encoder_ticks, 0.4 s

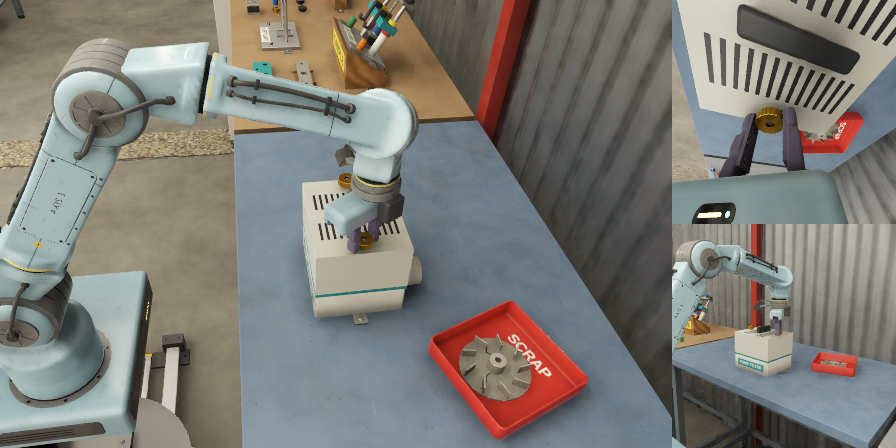R joints 1 26 -3 80 -25 89 29, 592 -24 163, 0 0 -100, 86 52 0, 28. Torso joints 394. Base. Camera 437 -581 715, 13 72 -68, 99 -15 3
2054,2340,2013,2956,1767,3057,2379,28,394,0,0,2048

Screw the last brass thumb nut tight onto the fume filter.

1989,2348,1890,2950,1821,3065,2900,0,393,0,0,2048
